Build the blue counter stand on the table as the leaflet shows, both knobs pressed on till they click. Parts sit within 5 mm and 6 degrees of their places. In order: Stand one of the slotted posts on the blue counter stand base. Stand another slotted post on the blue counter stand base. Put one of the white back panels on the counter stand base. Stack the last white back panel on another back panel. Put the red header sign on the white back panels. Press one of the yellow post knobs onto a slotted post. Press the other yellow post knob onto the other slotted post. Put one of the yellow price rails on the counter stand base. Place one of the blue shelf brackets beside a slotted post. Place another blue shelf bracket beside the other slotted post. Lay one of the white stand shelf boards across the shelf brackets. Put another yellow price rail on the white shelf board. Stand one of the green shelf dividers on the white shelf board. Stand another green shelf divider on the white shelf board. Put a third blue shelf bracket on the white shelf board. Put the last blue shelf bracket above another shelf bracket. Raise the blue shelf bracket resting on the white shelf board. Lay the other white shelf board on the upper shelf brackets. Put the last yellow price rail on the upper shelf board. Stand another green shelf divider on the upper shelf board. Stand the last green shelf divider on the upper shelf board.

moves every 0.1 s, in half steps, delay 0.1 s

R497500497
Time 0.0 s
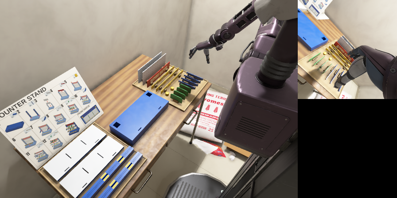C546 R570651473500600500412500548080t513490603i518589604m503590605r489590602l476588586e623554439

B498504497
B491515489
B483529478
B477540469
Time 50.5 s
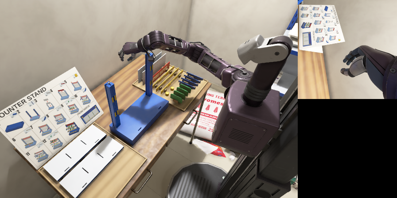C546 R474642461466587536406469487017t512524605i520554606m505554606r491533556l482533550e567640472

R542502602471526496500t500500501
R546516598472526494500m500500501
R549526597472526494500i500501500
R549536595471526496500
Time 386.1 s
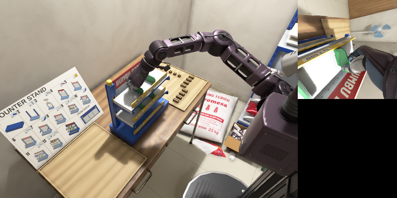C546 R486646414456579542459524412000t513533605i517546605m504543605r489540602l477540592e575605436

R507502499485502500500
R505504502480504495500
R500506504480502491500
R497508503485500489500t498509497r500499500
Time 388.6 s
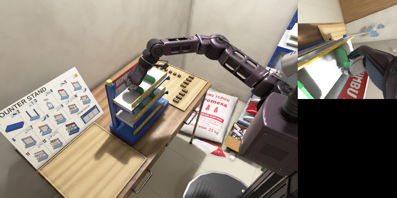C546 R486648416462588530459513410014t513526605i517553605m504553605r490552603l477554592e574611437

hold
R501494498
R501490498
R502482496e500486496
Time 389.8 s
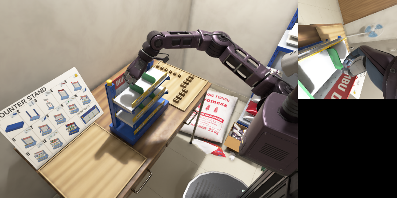C546 R486640416462588530459513410014t513526605i517553605m504553605r490553602l477555592e574606435

hold
R514490489
R531480479
R555470470
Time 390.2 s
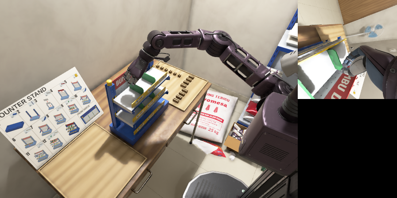C546 R487639415462588530459513410014t513526605i517553605m504553605r490553602l477555592e575606435

R571464464
R582460460e562456523
R586460460e563456520
R585464462e561462516
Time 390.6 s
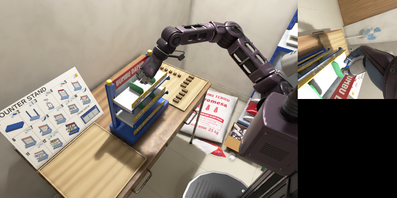C546 R502631408462587530459513410014t513526605i517553605m504553605r490553602l477555592e585599440

R580466464
R564474470
R545482479
R523490488
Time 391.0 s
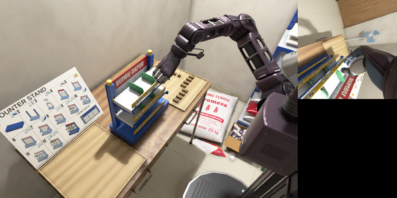C546 R517625402462587530459513410014t513526605i517553605m504553605r490553602l477555592e596592443

hold
hold
hold
hold
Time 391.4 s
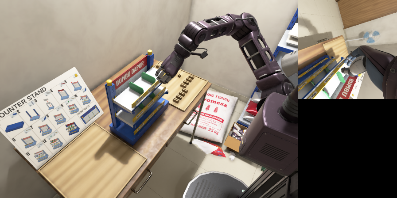C546 R519624401462587530459513410014t513526605i517553605m504553605r490553602l477555592e598591444

hold
hold
hold
hold
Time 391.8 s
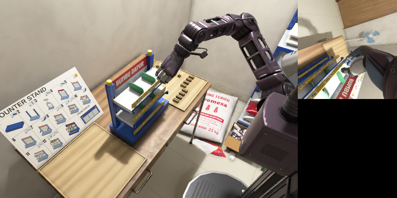C546 R519624401462588530459513410014t513526605i517553605m504553605r490553602l477555592e598591444

hold
hold
hold
hold
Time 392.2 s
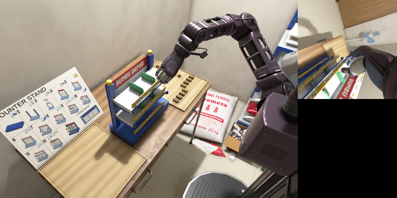C546 R519624401462588530459513410014t513526605i517553605m504553605r490553602l477555592e598591444

done
